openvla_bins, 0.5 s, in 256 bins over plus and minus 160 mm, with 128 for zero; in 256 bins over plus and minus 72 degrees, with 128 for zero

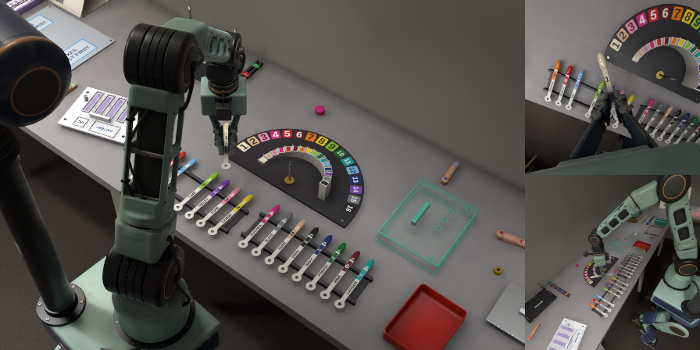R -83 -67 1520, -1 65 76, 100 -1 2, 9. Base. Camera 1238, 0 -65 -76

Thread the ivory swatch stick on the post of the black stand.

171 120 137 128 104 100 0 128 128 128
